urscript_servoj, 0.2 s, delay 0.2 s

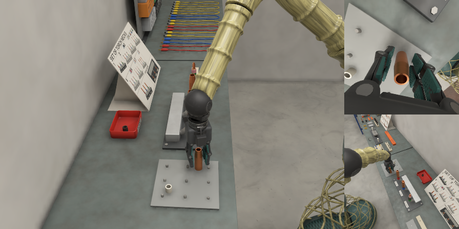R joints 134 10 33 103 -42 -47 134, 721 -23 56, 0 0 -100, -99 -11 0, 42. Torso joints 533. Base. Camera 825 869 879, -2 -82 -58, -100 6 -5
servoj([2.3325, 0.1732, 0.5774, 1.7978, -0.7395, -0.8204, 2.3306])
rq_move(159)
set_torso([0.533])
set_base([0.000, 0.000, 0.0000])

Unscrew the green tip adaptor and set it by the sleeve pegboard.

servoj([2.3963, 0.2059, 0.6178, 1.7858, -0.7058, -0.9145, 2.3082])
set_base([0.000, 0.000, -0.0002])
